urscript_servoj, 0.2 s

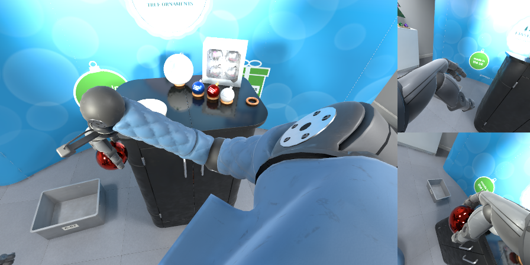R joints 36 23 -29 122 18 -115 40, 468 -197 1060, -10 -5 -99, 99 -11 -9, 73, tips 17 4 125, 28 93 125, 6 95 124, -14 44 56. L joints 19 37 -45 92 67 -14 28, 500 112 895, 10 -80 -59, -99 -1 -16, 62, tips 17 -7 123, 27 -86 125, 6 -86 125, -16 -87 121. Torso joints 464. Head -54 44. Camera 80 -66 1472, 42 -58 -70, -81 -59 0
servoj([0.6344, 0.4022, -0.5030, 2.1316, 0.3121, -2.0128, 0.7004]) # right
rq_move(61) # right
set_thumb([0.017, 0.004, 0.125]) # right
set_index([0.028, 0.093, 0.125]) # right
set_middle([0.006, 0.095, 0.124]) # right
set_ring([-0.014, 0.044, 0.056]) # right
servoj([0.3299, 0.6534, -0.7798, 1.6047, 1.1780, -0.2360, 0.4925]) # left
rq_move(89) # left
set_thumb([0.017, -0.007, 0.123]) # left
set_index([0.027, -0.086, 0.125]) # left
set_middle([0.006, -0.086, 0.125]) # left
set_ring([-0.016, -0.087, 0.121]) # left
set_torso([0.464])
set_head([-0.9365, 0.7673])

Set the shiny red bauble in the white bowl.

servoj([0.7554, 0.5384, -0.5178, 2.0923, 0.4712, -2.0066, 0.8077]) # right
rq_move(101) # right
set_thumb([0.016, 0.024, 0.124]) # right
set_index([0.031, 0.085, 0.126]) # right
set_middle([0.004, 0.087, 0.124]) # right
set_ring([-0.013, 0.043, 0.056]) # right
servoj([0.3303, 0.6538, -0.7811, 1.6037, 1.1791, -0.2347, 0.4912]) # left
rq_move(90) # left
set_thumb([0.017, -0.008, 0.124]) # left
set_middle([0.006, -0.087, 0.124]) # left
set_ring([-0.016, -0.086, 0.121]) # left
